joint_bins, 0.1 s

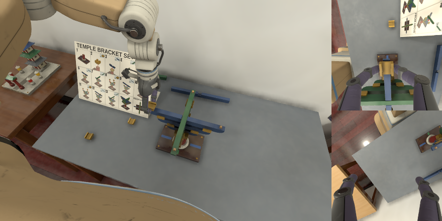R joints 135 39 -114 110 -84 34 95, 353 -294 422, 0 0 -100, 49 87 -1, 126, tips 0 -74 146, 0 74 147. L joints 104 25 -114 102 -70 9 -10, 386 213 240, -1 0 -100, 100 7 -1, 25, tips 0 21 145, 0 -21 146. Torso joints 601. Base. Head 23 54. Camera 84 28 700, 53 23 -82, 39 -92 0

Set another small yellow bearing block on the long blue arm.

128 128 128 128 128 128 128 255 128 128 128 128 128 128 128 128 128 128 128 128 128 20 128 128 128 128 128 128 128 128 128 128 128 128
